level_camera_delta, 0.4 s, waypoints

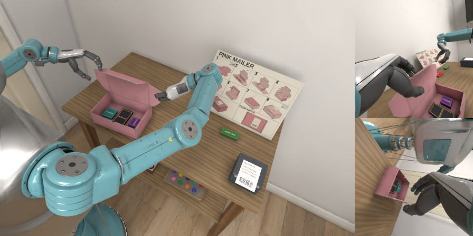R -1 632 659, -46 68 58, -78 0 -62, 44, tips 15 17 124, 21 76 126, 4 76 126. L -297 580 708, 63 75 -20, -70 45 -55, 44, tips 15 -18 124, 21 -76 125, 4 -76 125. Base. Camera 841, 6 76 64, 100 -8 0

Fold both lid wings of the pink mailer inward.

R500500500500500500499t500500501i500500500m500500500 L455505515513548515501t500500500i500500500m500500500 B500500500
